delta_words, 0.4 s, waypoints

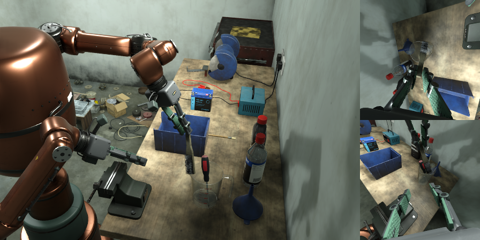R -135 682 738, 72 62 31, 61 -35 -71, 60. L 24 635 838, 46 89 -2, -75 40 53, 17. Camera 951, 1 58 81, 100 -2 0

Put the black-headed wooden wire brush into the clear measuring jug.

R right 0 L right 35 up 17 near 34 tipaway 20 cw 18 tipright 2 close 16
